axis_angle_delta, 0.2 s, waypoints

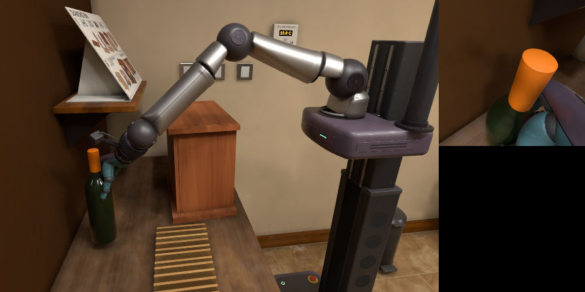R 796 3 203, 35 20 -91, 50 -87 0, 67, tips 14 9 125, 21 91 125, 4 91 125, -13 84 121, -26 82 111. Base. Camera 580 775 631, -17 -92 -37, -99 17 2

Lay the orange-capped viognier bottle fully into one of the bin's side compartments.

position: -7.2 1.5 2.9; rotation: 0.83 0.55 -0.05 0.3; gripper: 5.2; thumb: 0.5 4.7 -1.3; index: -0.1 -3.0 -0.3; middle: 0.1 -1.7 -0.2; ring: 0.1 -0.5 -0.1; little: -0.1 0.4 -0.1
base: -0.1 0.0 0.0
